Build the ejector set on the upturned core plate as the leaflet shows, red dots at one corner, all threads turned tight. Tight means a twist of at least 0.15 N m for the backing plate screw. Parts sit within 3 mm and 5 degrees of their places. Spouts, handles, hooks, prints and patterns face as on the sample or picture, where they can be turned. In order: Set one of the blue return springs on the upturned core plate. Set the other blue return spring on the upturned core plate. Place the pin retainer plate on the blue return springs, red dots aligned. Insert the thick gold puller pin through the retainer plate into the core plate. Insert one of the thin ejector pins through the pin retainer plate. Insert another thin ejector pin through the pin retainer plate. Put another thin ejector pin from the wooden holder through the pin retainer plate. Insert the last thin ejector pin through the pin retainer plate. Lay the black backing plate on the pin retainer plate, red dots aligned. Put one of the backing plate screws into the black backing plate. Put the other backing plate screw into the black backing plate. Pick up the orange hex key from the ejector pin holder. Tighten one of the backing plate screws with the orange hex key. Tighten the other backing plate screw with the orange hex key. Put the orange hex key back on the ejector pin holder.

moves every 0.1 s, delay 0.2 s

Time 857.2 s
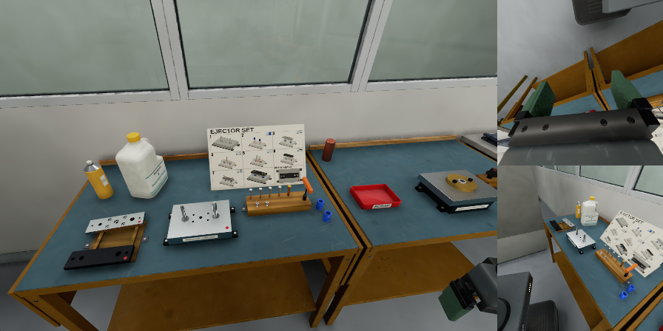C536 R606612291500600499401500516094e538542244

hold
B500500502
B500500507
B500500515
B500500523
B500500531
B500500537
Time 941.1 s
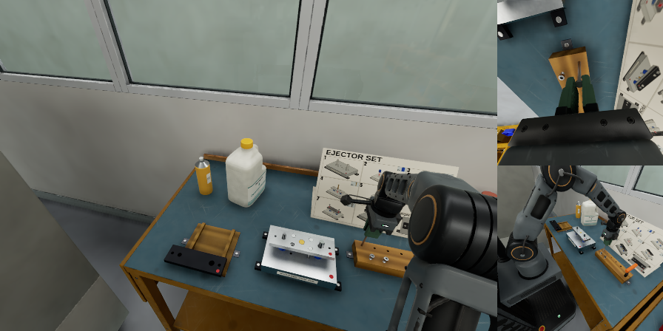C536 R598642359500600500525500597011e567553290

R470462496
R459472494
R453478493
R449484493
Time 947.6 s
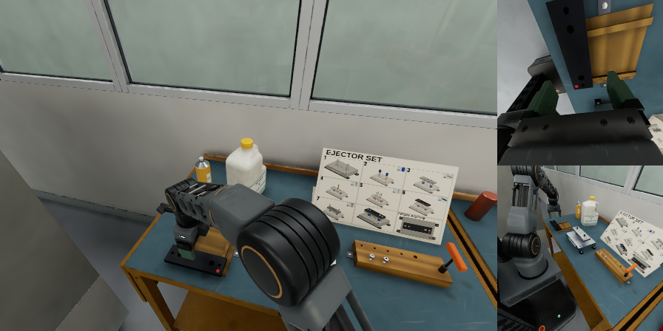C536 R459647347501600500524500597082e513562291

R498511501
hold
hold
hold
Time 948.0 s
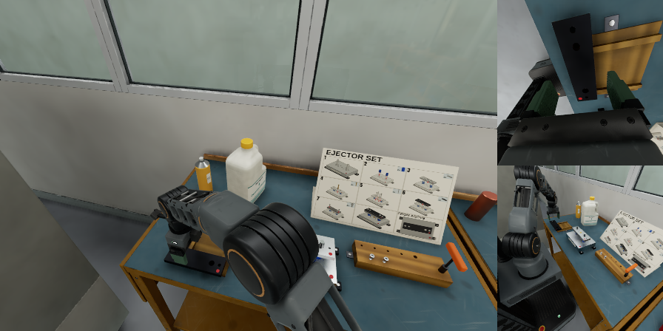C536 R457652348500600500524500597082e510565293

R501500500
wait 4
R504510499500500500490
R507521499
R509529499
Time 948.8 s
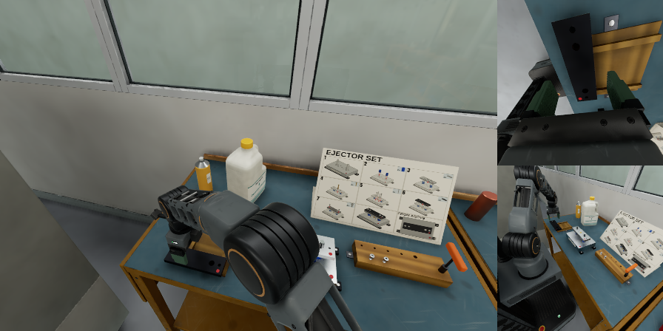C536 R457652348500600500524500597082e511565293

R508531499
R505527499
R502520499
R500511500
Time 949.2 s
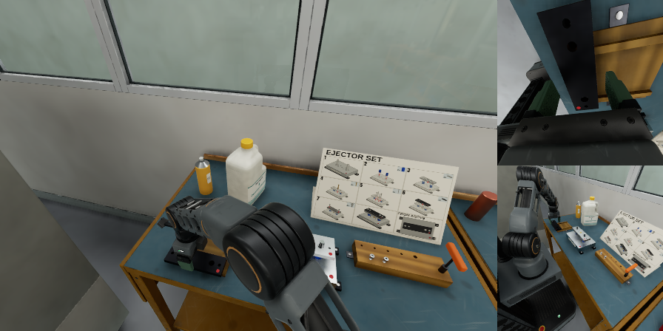C536 R460662347500600500524500597073e510567295

R500504500
hold
R500500500500500499473
R500499500
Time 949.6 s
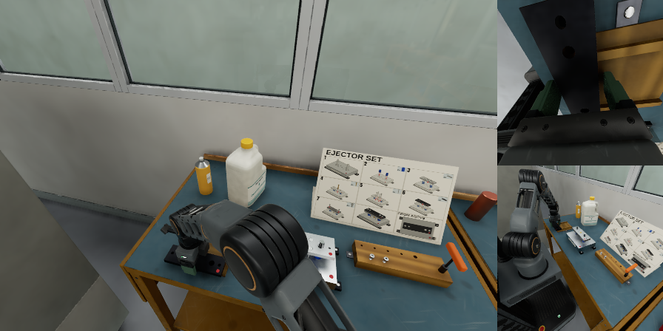C536 R460668347500600500524500597072e509569296

hold
hold
hold
hold
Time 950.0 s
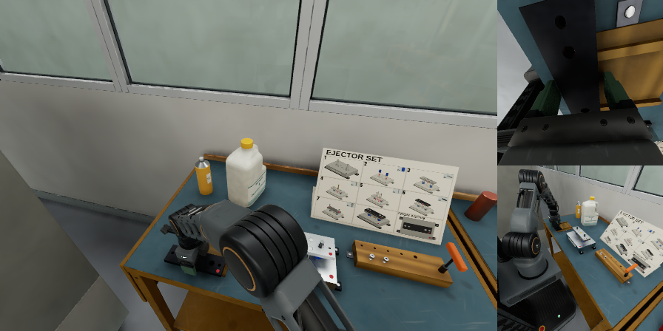C536 R460668347501600500524500597066e508569296

hold
hold
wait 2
R502490500
R506479501
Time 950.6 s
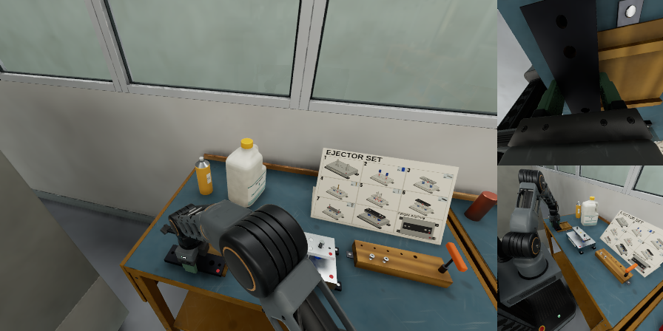C536 R460668347501600500524500597058e508569296

R519468501
R533463501
R542465502
R546469503
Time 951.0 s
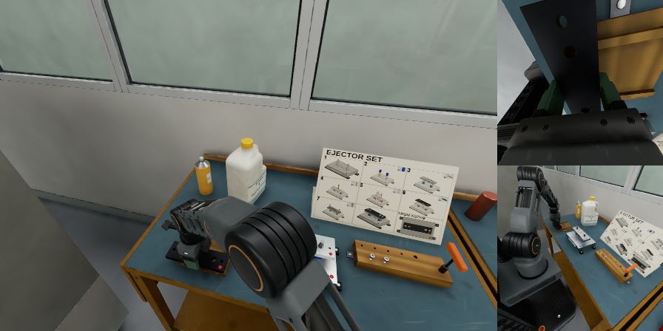C536 R464661347501600500524500597058e512565294

R549475502
R550476502
R550477502
R550479503
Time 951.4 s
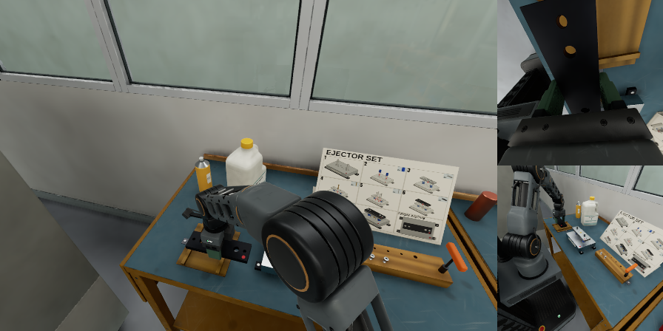C536 R486649348501600500524500597058e527553287

R551481503
R552481502
R552482502
R552484503
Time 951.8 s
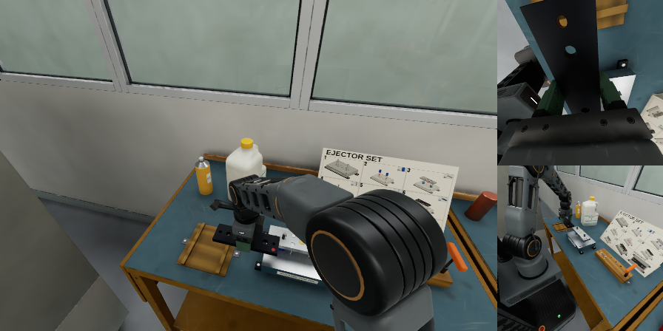C536 R507641350501600500524500597058e538547282

R553487503
R552490502
R548495502
R541500503
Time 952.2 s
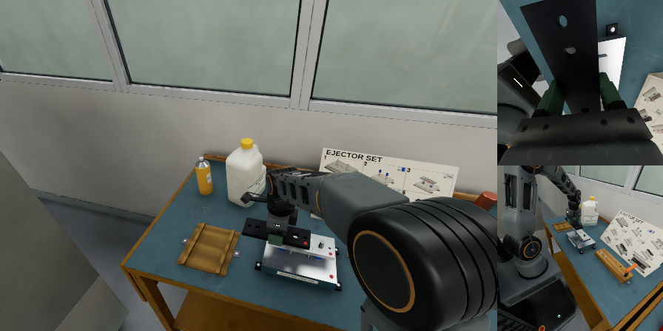C536 R529636351500600499524501597058e545545278

R527507502
R514512501
R505508500
R501501500
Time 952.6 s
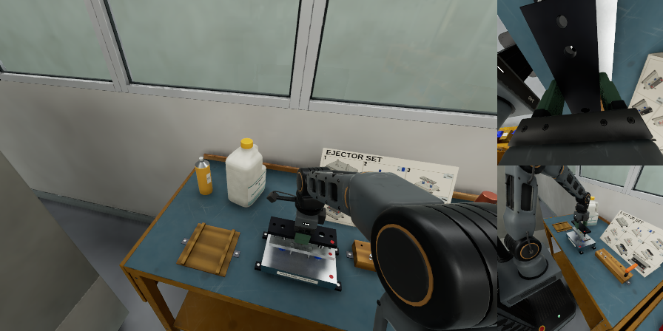C536 R543637352500600499524501597058e548545278

hold
hold
hold
hold
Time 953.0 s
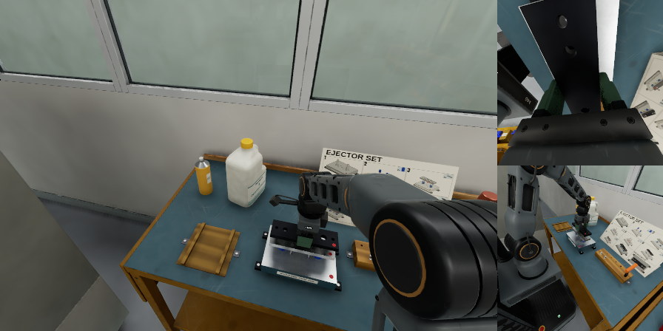C536 R544640352501600499524501597058e548545280

hold
R500499500
R500500500
R501502499
R501502499
R500503499
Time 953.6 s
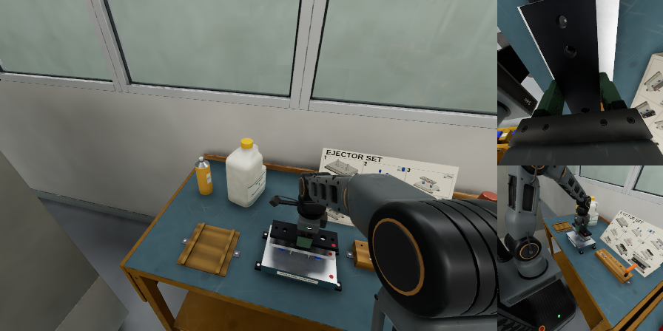C536 R544641352501600499524500597058e548546280

R500504500
R500506500
R500509500
R500510500
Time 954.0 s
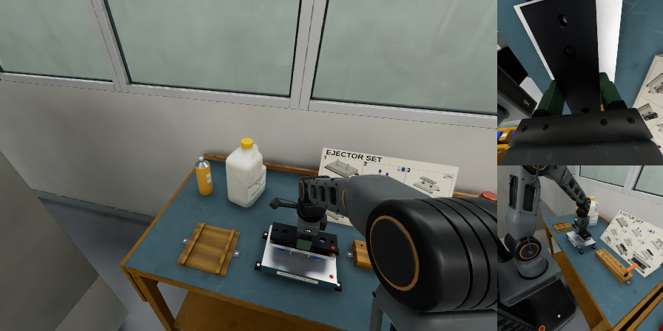C536 R544644352501600499524501597058e548546282

R500508500
R500503500
hold
R500501500
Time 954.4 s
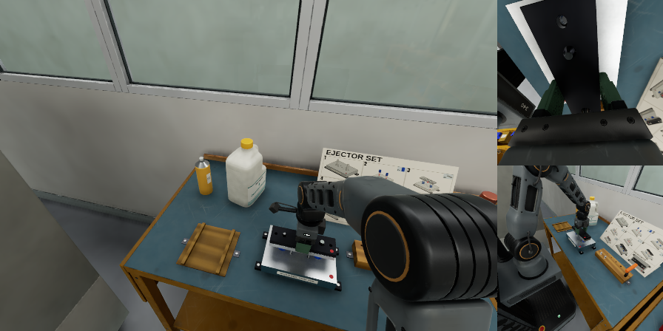C536 R544648352501600499524501597058e548547284

hold
hold
R500502500500500500512
R500500500
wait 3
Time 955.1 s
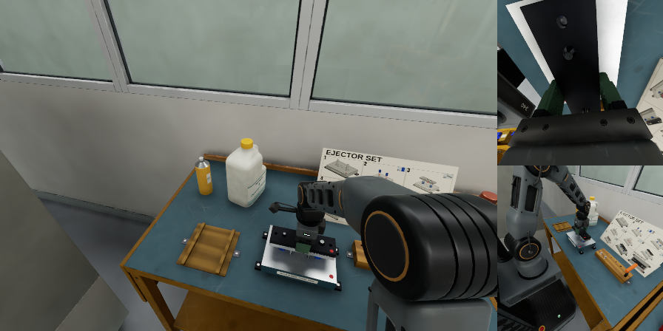C536 R544648352500600499524501597058e548547284

hold
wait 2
R500489500
R503478500500500500460
R516474498501500500460
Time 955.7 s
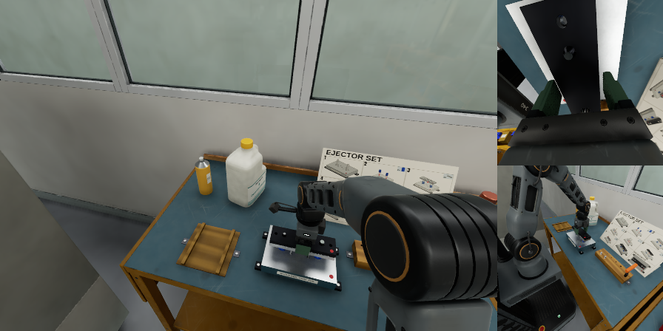C536 R544647352501600499524501597070e548547283

R531479497500500500460
R544489496500500500460
R550500496500500500465
R553506495
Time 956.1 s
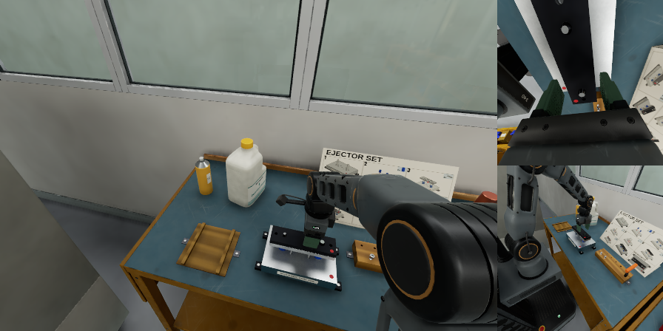C536 R553638351500600500524500597052e551545278

R554510495
R553513495
R551516496
R550521496
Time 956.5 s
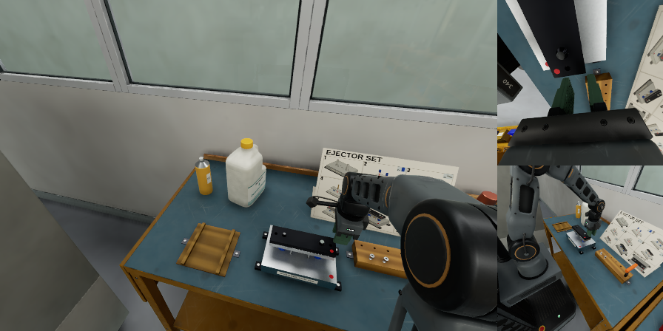C536 R573640350500600500524500597022e556545279

R545527496
R532531498
R519532499
R508527500
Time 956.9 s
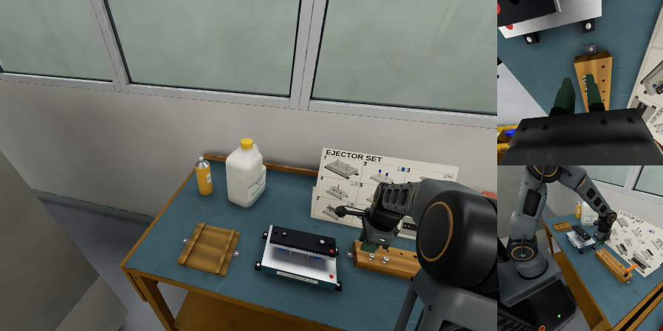C536 R595650348500600500524501597022e567550287

R503519500
R500510500
hold
hold
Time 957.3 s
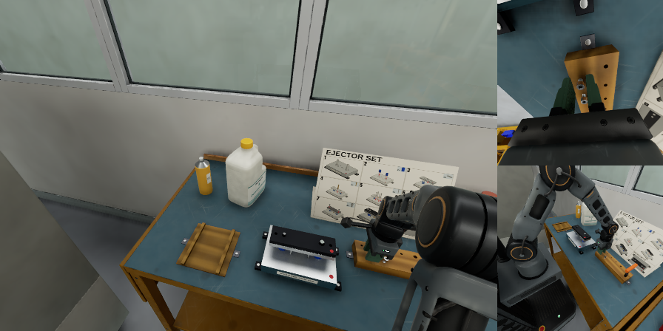C536 R598660348500600499524501597022e570554291

R500499500500501500486
hold
R500500500
hold
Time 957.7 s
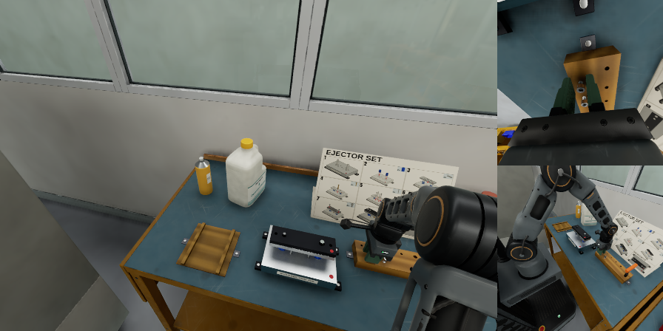C536 R598660348500600500525500597022e570554291

hold
hold
hold
R500500500500500500504
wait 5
R500490500
R498479500
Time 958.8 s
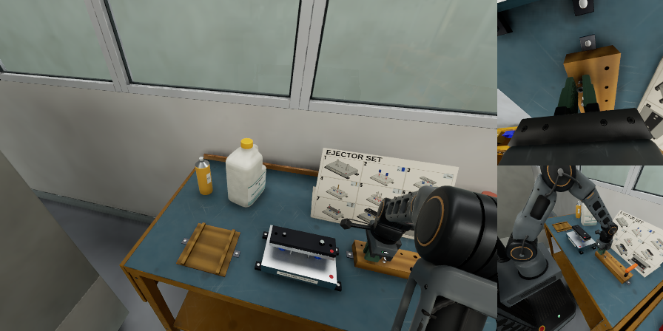C536 R598660348500600500525500597012e570554291

R489470501
R478466503
R467469505
R458474506
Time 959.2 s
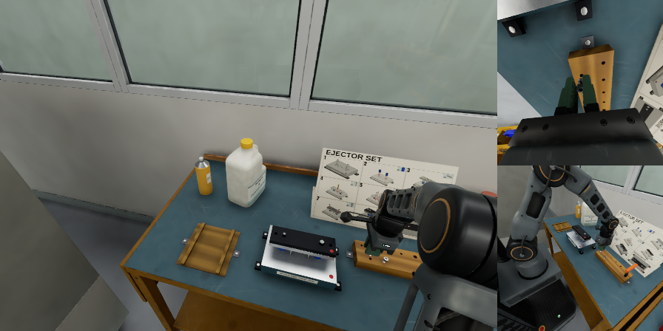C536 R594649348500600500525500597012e565549285

R454480506
R453482506
R452484506
R452486507
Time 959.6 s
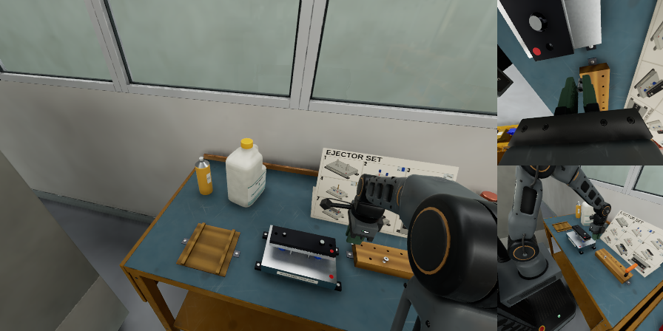C536 R578640350501600500525500597012e559546281

R452488507
R451489507
R451490507
R450492507
